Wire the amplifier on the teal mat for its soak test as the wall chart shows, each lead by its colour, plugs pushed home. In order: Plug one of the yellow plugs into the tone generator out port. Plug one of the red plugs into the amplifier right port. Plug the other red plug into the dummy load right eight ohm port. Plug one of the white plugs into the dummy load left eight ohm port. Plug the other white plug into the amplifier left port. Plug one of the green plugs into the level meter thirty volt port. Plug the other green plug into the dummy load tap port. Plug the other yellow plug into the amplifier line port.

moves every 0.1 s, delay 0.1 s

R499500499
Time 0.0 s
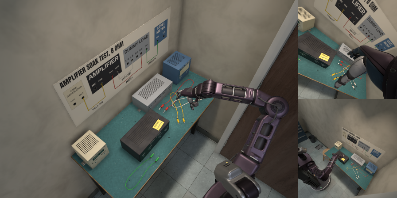C551 R543713412500600500431500572080t513490603i518589604m503590605r489590602l476588586e623671373

Rm500499500
Ri498500500m500484499r500491501l500498501
Ri496500500m500463488r500464495l502480506
Ri496500500m501452468r502446473l505455497
Ri497500500m502463463r502455456l506448474
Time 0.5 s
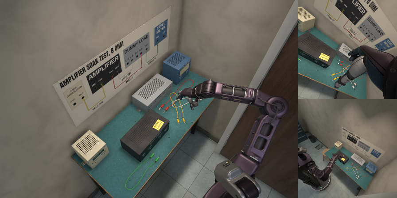C551 R543713412500600500431500572069t513490603i514589604m504554594r489555597l478568591e623671373

Rm502483472l504465460
hold
Rm500498494l500499486
Rm500500496r500500498l501500498
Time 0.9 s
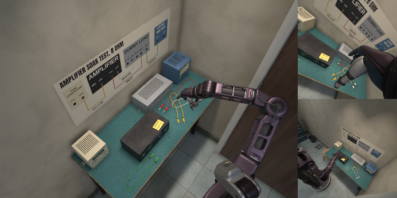C551 R543713412500600500431500572061t513489603i513589604m505537566r491533560l482532553e623671373

Rr500500498l501500498 B502497501
Rm500500498 B509489504
Rr500500498 B518478509
Rl500500499 B526468513
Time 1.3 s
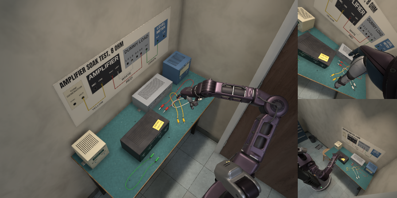C551 R543712414500600500430500572061t513489603i513589604m505537563r491533558l483532551e623671375

B532460516
Rr500500499 B537454517
B541451519
R499500500r500501499 B540452519
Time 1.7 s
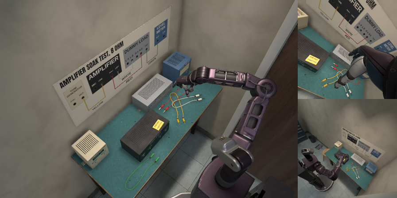C551 R539713437500600500427500568060t513489603i513589604m505536562r491533556l482532550e621671398

B538454518
B533460516
B526468513
B519477509
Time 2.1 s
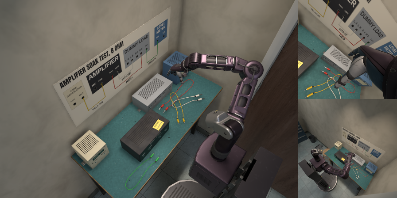C551 R533713461500600499423500564060t513489603i513589604m505536562r492534556l482532550e616671429

B510488505
hold
hold
hold
